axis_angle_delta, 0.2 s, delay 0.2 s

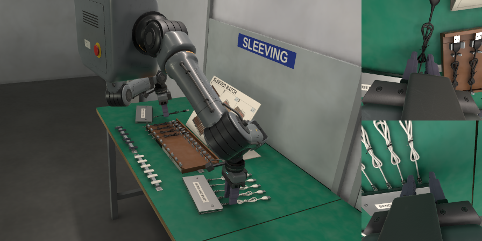R 260 -356 39, 0 0 -100, -30 -95 0, 30. L 439 382 51, 18 -10 -98, -46 -89 0, 20. Base. Camera -497 -1113 809, 52 75 -41, 83 -55 4

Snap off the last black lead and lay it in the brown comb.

right position: 0.0 -0.1 0.0
left position: -4.5 -6.4 1.7; rotation: 0.20 0.52 0.83 9.2; gripper: 0.0
base: 0.0 0.0 0.0
